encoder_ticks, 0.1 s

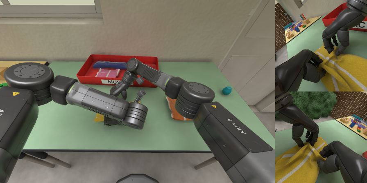R joints 84 -5 -84 37 121 -83 -70, 497 97 19, -27 -2 -96, -36 93 8, 1, tips 16 42 121, 21 58 125, 4 59 124, -12 62 121, -28 57 109. L joints 97 15 -111 116 65 -111 173, 417 99 18, 19 0 -98, -38 -92 -8, 9, tips 16 -37 123, 21 -59 125, 4 -64 125, -13 -61 121, -28 -63 109. Torso joints 209. Base. Head 0 40. Camera 140 1 515, 68 0 -73, 0 -100 0
3005,1997,1092,2474,3422,1103,1248,1,16,42,121,21,58,125,4,59,124,-12,62,121,-28,57,109,3156,2220,789,3369,2785,784,4012,9,16,-37,123,21,-59,125,4,-64,125,-13,-61,121,-28,-63,109,209,0,0,2048,2049,2503

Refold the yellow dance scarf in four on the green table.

3012,1958,1090,2399,3427,1059,1233,0,16,47,120,21,52,123,4,59,124,-12,62,121,-28,57,109,3160,2229,790,3375,2786,796,4006,26,15,-25,124,21,-68,125,4,-69,125,-13,-68,121,-28,-71,109,209,0,0,2048,2049,2503
